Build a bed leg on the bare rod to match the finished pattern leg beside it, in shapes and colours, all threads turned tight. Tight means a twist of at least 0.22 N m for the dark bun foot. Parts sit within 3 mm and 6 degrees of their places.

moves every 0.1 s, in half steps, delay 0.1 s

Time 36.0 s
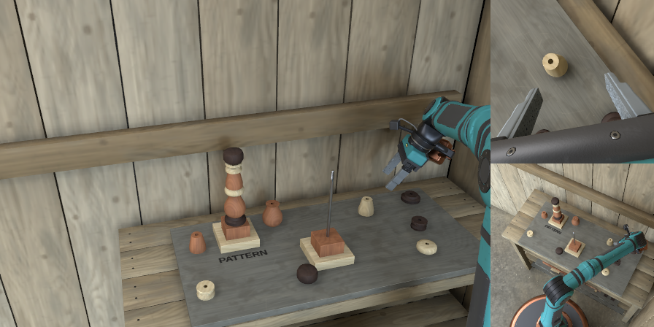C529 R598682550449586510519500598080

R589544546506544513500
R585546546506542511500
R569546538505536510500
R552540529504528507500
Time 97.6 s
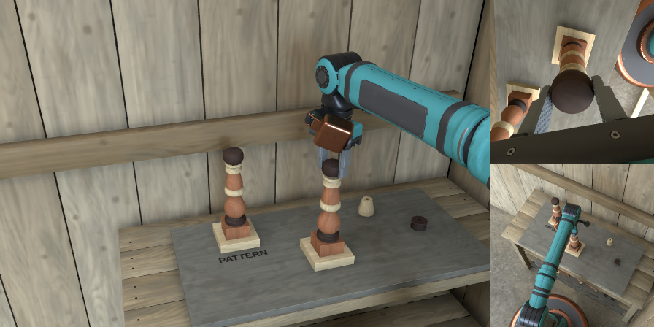C529 R546643497500600500558500419048

R502498496500630500500
R503498497500630502500
R502498498500630502500
R502498498500630502500
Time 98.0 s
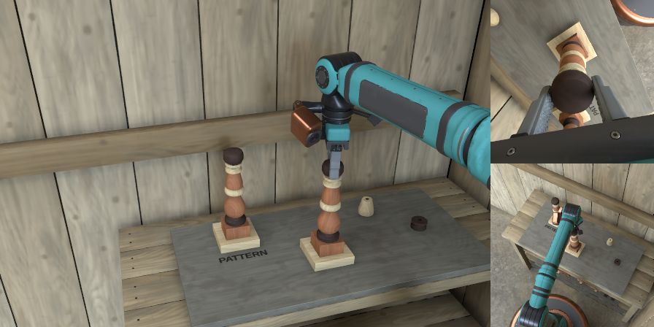C529 R546643497500600500484500401048

R499498498500630500500
R501498497500630500500
R500498497500630500500
R500498497502630501500
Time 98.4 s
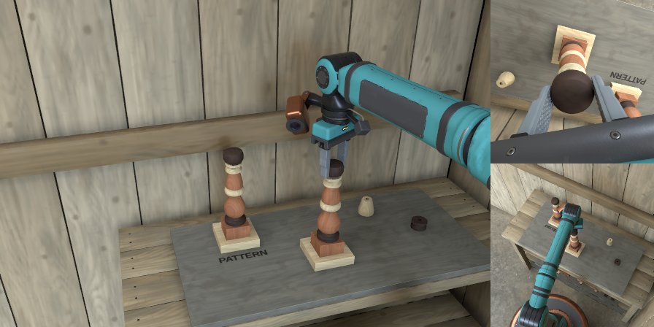C529 R546643497500600500419500441048

R499498497502630501500
R500498498502630500500
R500498498500630502500
R502498498500630502500
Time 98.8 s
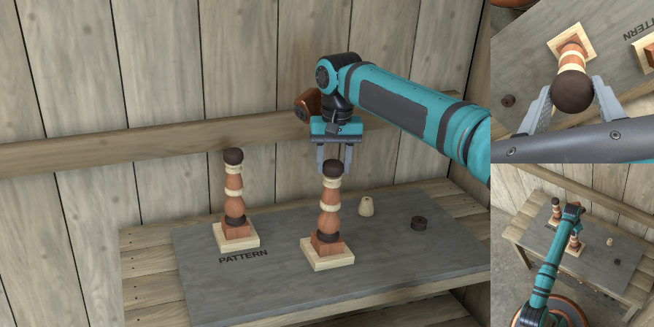C529 R546643497500600500401500515048

R501498497501630502500
R501498497502630499500
R500498497500630500500
R500498497500630500500
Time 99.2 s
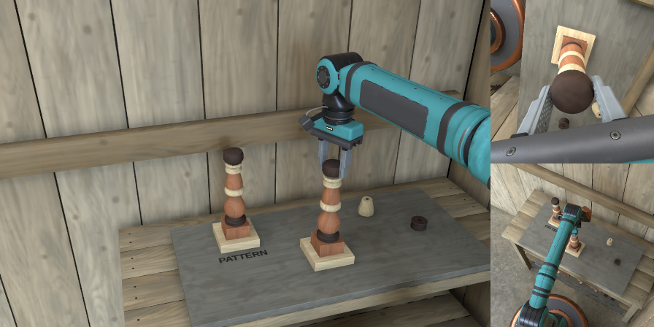C529 R547643497500600500440500580048

R501498498500632500500
R500498498500632500500
R500498498500630500500
R500498498500630500500
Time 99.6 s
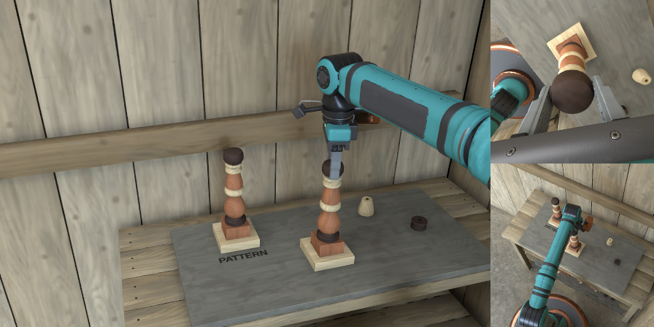C529 R546643497500600500515500599048

R499498498500622500500
R501498497500586500500
R501498499500544500500
R501498498500514500500
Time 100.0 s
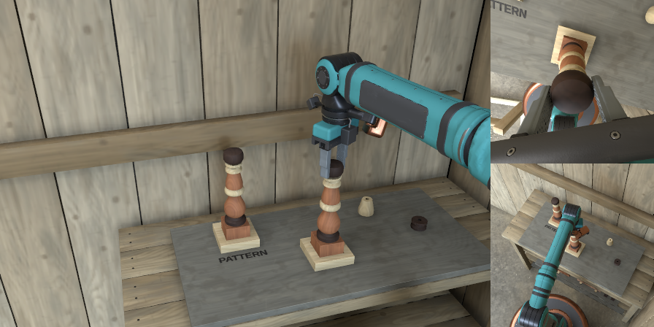C529 R546643497500600500576500565048

hold
hold
R500498497500456500514
R500498497500412500500
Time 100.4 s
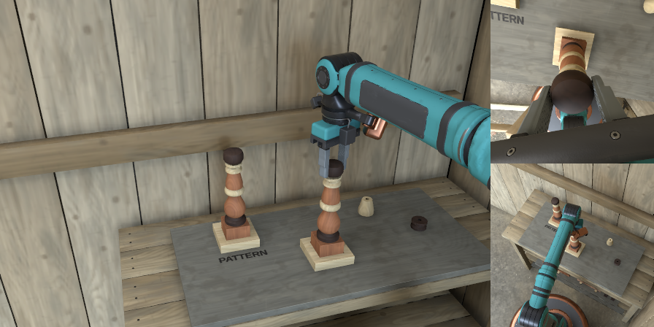C529 R546643497500600500580500560048

R501498498500378500500
R502496499500372500500
R501496497500370500500
R501498497502370499500
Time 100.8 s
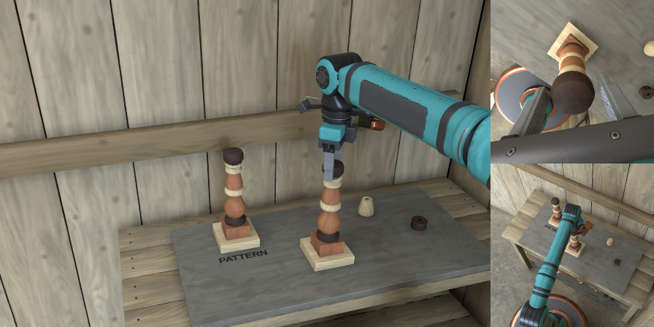C529 R546643497500600500532500595062

R501498496502370500500
R502498496502370500500
R501498498500370500500
R501498498500370500500
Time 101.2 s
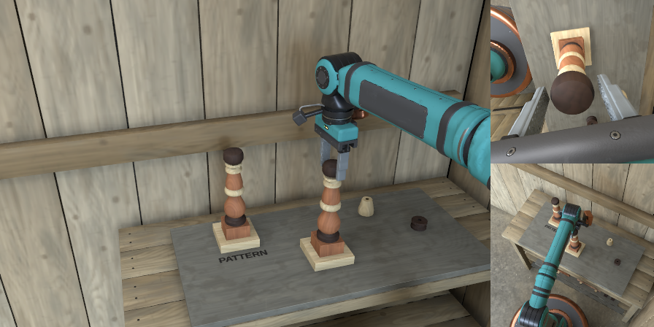C529 R546643497500600500456500590062

R501498498500370500500
R503496497500370500500
R501498497500370500500
R501498497500370500500
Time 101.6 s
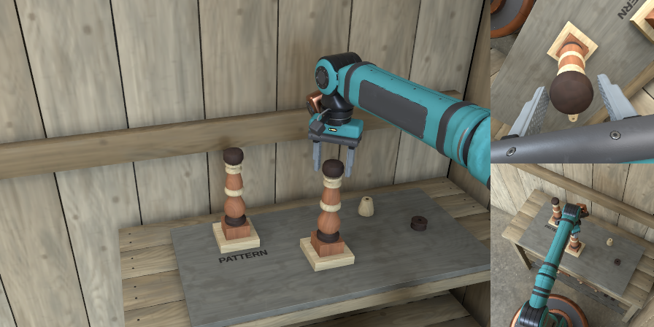C529 R546643497501600500406500533062

R500498498500370502500
R502498498500370502500
R502498499500370500500
R501498498500370500500
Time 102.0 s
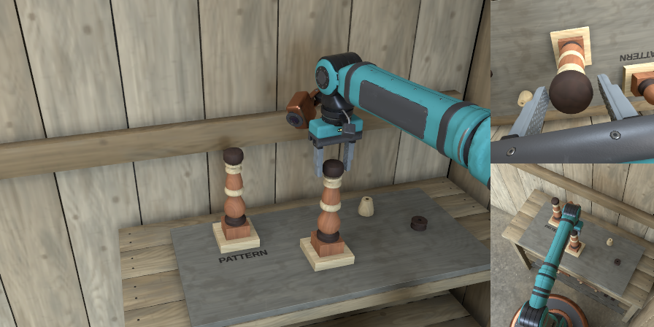C529 R546643497500600500410500457062

R501496498500370500500
R500496497500370500500
R501498497500370500500
R501498497500370500500
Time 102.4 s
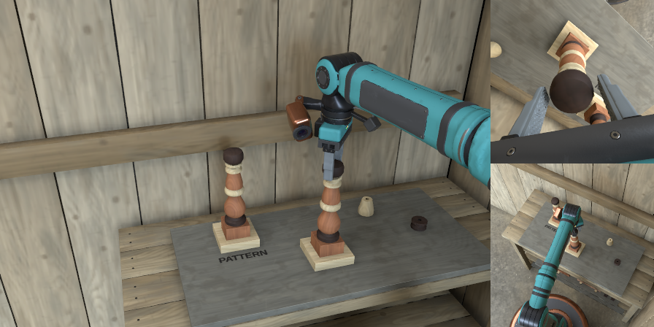C529 R546643497500600501466501406062

R502498498500370498500
R502498498500370498500
R500498498498370500500
R501498498498378499500
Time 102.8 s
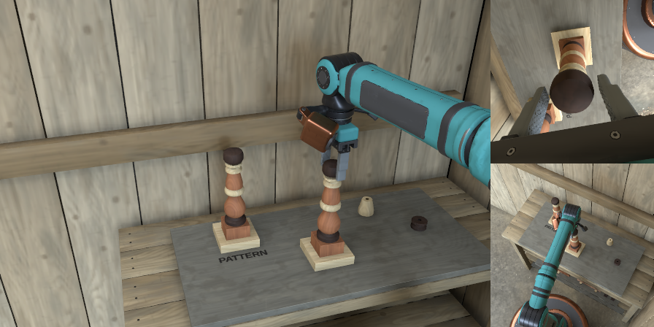C529 R546643497500600501543501410062

R501498498500414500500
R501498499500462500473
R500498497500530500500
R501498497500584500500
